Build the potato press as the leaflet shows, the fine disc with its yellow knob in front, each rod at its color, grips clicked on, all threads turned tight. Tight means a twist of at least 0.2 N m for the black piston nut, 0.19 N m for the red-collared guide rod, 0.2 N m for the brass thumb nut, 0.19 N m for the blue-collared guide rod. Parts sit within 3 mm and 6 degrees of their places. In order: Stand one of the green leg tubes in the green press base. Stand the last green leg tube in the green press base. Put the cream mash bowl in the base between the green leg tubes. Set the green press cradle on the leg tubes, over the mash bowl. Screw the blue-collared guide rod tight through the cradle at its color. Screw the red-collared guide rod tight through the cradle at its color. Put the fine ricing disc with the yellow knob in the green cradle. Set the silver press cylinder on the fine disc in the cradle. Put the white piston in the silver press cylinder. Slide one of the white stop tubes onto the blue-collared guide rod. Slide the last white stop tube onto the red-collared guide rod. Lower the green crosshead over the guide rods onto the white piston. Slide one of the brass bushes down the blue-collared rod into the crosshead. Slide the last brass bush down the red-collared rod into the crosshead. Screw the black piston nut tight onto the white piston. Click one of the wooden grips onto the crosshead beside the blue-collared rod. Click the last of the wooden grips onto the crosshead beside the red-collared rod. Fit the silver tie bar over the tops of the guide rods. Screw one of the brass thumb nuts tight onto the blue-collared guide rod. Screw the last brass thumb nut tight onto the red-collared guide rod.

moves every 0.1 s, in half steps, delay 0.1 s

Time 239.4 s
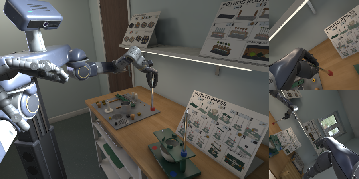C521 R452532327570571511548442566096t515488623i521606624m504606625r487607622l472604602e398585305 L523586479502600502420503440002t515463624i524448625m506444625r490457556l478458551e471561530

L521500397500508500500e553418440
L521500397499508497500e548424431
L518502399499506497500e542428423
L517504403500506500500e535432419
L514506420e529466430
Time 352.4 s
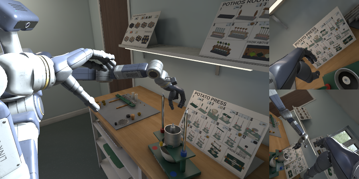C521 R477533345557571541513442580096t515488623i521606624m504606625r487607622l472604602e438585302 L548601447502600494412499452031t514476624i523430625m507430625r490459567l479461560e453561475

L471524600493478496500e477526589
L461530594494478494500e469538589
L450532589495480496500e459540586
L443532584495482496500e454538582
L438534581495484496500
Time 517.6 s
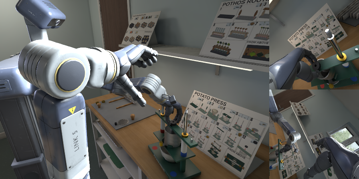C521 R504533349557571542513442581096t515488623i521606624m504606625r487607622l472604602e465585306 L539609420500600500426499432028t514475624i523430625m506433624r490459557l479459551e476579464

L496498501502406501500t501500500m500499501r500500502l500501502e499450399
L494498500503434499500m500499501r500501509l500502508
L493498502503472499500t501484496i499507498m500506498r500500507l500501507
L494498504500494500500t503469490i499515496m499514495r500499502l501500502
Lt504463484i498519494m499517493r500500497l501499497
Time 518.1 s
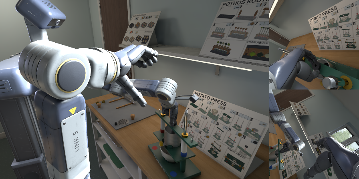C521 R504533349557571542513442581096t515488623i521606624m504606625r487607622l472604602e465585306 L538609420500600500467500405022t515471623i524432625m506435624r490459564l478461558e476572450

L497500503i498520493r500500497l501499497
L497504501t503472489i497518495m500512496r500500497l501499498
L497504501500522500500t502479493i498514496m501508497r500500497l500500498
L499504502500556500500i498512497r500499497l500500498
L499504504499580502500t502482494i498511497m500507497r500499497l500500498e502538583
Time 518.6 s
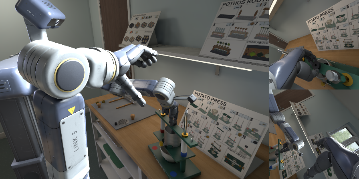C521 R504532349557571542513442581096t515488623i521606624m504606625r487607622l472604602e465585306 L538609420500600501450500414021t515470624i524432625m506436624r490459559l479460553e476576455

L499504502499596502500t502484495i498510498m500506498l500499498
L497504501499610502500t502486496i499509498m500504499r500499498e489534606
L498504499497616501500t501487496i499510498l500499499
L496504499498618499500r499499499
L495504496498616499500t499486496e474520578
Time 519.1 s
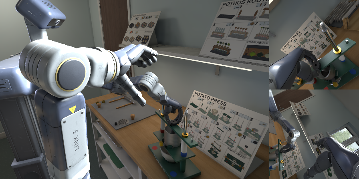C521 R504532350557571542513442581096t515488623i521606624m504606625r487607622l472604602e465585306 L539609421500600501400500496022t518471624i524431626m506437624r490458556l478459551e472585482

L495504496500612500500t498484495i499512497
L496504494498582499500t496483495i499513497m501503499r500499500
L494504494498538499500i499514496
Lt493482494
hold
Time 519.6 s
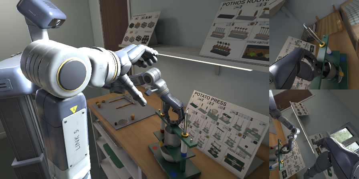C521 R504533349557571542513442581096t515488623i521606624m504606625r487607622l472604602e465585306 L540609421501600501414500550021t521471624i523431626m506439624r490457556l478458551e470586490

Lt494483495i500513496
L490502492499478502500t496492498i500506499m500501500
L490498492499436502500t500501500i500500501m500499500
L492498493499408502500t501502500i499498500m500499500e519488454
L493498496500394500500t503503500i499497500m500498500e524480434
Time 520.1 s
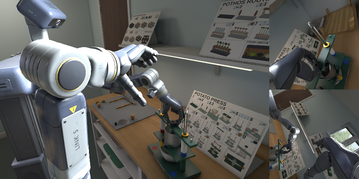C521 R504533349557571541513442581096t515488623i521606624m504606625r487607622l472604602e465585306 L539609421499600501401499510025t520473624i523430626m506436625r490457556l478458551e472585485

L494498498501386498500t502499500i500499500m500502500e525476411
L496498499501382498500t501500500i500498500m500500499
L496498501500386500500i500501500m500501499
L496496501502398501500m500501499
L496498501503408499500t494501500i501503500m500500501r500502505l500502504
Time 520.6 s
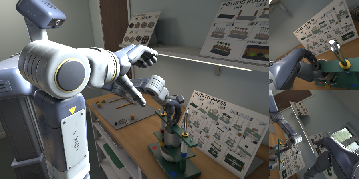C521 R504532349557571542513442581096t515488623i521606624m504606625r487607622l472604602e465585306 L539608420499600499442499418029t521475624i522429626m506435624r490457556l478458551e476577458

L494498500503438499500i501506500m500501501r500503510l501502509
L493498502502476501500t496491498i500505498m500502499l501502507
Lt501476493i499511497m500510496r500500502l501500502
Lt502473491i499512496m500511495r500500497l501500497
L497500501t502474491i499514496m500511496
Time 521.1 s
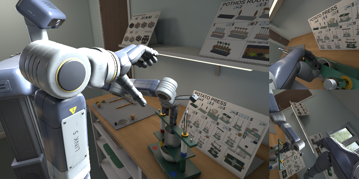C521 R504533349557571542513442581096t515488623i521606624m504606625r487607622l472604602e465585306 L538609420499600500467500406023t516472624i523432625m506436624r490460564l479461558e475572449

L497504501t501474491i498515496r500500497
L497504501500526500500t502472489i498516495m500512495r500500497l500500498e503512530
L499504502498560499500t502471489l500500498
L499504504498580499500t500473490m500511496r500499497l500499498
L501504503498598499500t495475491i497515495m500508497l500499498e495538597
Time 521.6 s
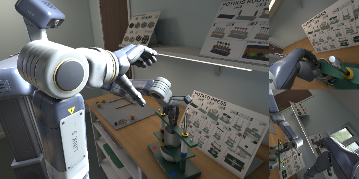C521 R503532349557571542513442581096t515488623i521606624m504606625r487607622l472604602e465585306 L538609421500600500436500423021t524471624i524432625m505439623r490460559l479461554e476578461

L503504499500612500500t490478492i498513496m500505498r500499498l500499498
L502504494500620500500t490481494i499511497m501500500r500499498
L501500492497620501500t494484495i500509498m501496502l500499499e476524593
L497498489497616501500t501491497i500508498m501495502r500499499l500499499e477514577
L494498485496610499500t504496499i500507499m500499500r499499499e480510554
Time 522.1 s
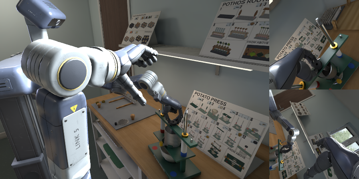C521 R504533350557571542513442581096t515488623i521606624m504606625r487607622l472604602e465585306 L539610422499600502402499519013t510464621i523432625m506440624r490458557l478459551e471585487

L492496487496578499500t506498500i500506499m500499500r499499499e488504530
L490496486496536499500
Lt503492498i501509498m500501500
Lt502491498r500499500
Lt502490497i500510497m500502499
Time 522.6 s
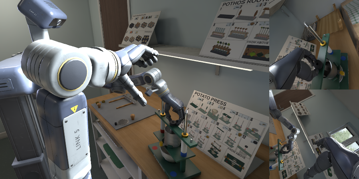C521 R504532350557571542513442581096t515488623i521606624m504606625r487607622l472604602e465585306 L540609423501600502413500549017t514467623i522430626m506440623r490457556l478459551e470585491

L486496485497480501500t502493498i500509498m500499500r500500501l500500501
L486494485497438501500t502501500i501504499m500494501r500500503l500500503
L488492486497408501500t503510502i501499500m500488503r500501506l501502507
L491492489500394500500t504512502i502497500m500489502r500502505e526480428
L496496494501386498500t505507501i501499500m500495501r500501503e527474410
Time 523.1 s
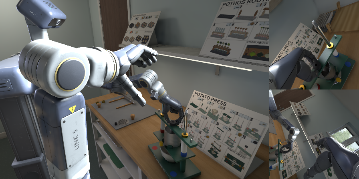C521 R504532349557571541513442581096t515488623i521606624m504606625r487607622l472604602e465585306 L538609420499600500401499489030t514475624i523429626m506430625r490458562l479460557e473584481

L498498499501382498500t501503501r500500502l500501502
L497498503500386500500t500499500r500500502l500500502
L497498503502398501500t500499500r500500502e507454395
L495498503503408499500t500497500i500502500m500502500r500501503
L494496500503438499500t500499500i500505500m500505500
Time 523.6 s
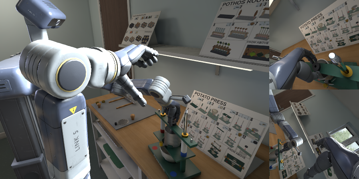C521 R504532349557571542513442581096t515488623i521606624m504606625r487607622l472604602e465585306 L539609420499600500449499414033t515477624i524429625m506430625r490459564l478461560e476576459

L494498500502476501500i500505500m500505500
Lt500492498i500503499m500503499
Lt502477493i499510497m500508496r500500497l501500498
Lt504465486i498516494m499514493
Lt504465486i497518494m499514494r500500497l501500497
